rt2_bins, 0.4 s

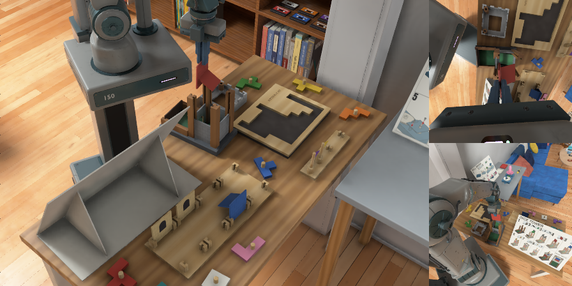R 372 161 288, 5 -5 -100, 78 62 1, 4. Base. Camera 1383 -311 1079, -63 32 -71, 44 90 1

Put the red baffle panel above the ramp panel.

0 118 127 111 128 127 111 255 128 128 128
